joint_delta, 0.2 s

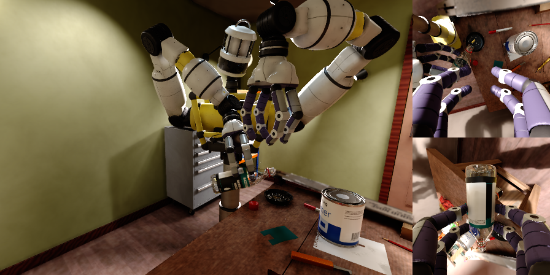R joints 143 0 -117 128 71 -47 -44, 532 121 103, 60 29 -75, -79 5 -62, 64, tips 30 -44 234, 29 46 234, -29 46 234, -29 -45 234. L joints 141 29 -119 97 -47 86 99, 618 198 278, 1 0 -100, 73 68 0, 53, tips 29 40 235, 29 -39 235, -29 -39 234, -29 40 235. Torso joints 554. Camera 1294 171 396, -95 -25 -19, -26 97 0

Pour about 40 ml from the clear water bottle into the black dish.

R486538502517451514543485t500519495i500472493m500472493r500527493 L500499500499500501500499t500500500i500501500m500500500r500500500
